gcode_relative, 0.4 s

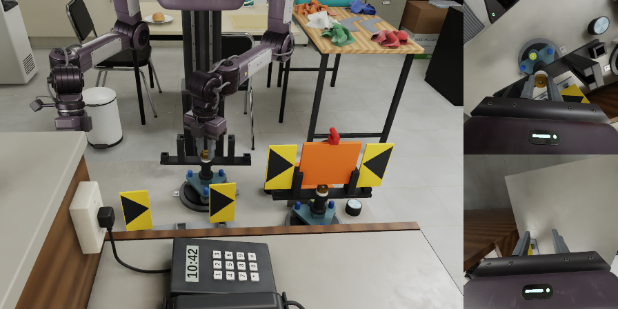R 376 -340 171, 34 0 -94, -94 1 -34, 44. L 334 3 153, 0 0 -100, 59 80 1, 24. Base. Camera 1193 -2 764, -81 7 -58, 7 100 3

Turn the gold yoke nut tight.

T2 G91 G1 X0.2 Y-0.1 Z-1.1 A0.0 B0.1 C-46.4 S0.0
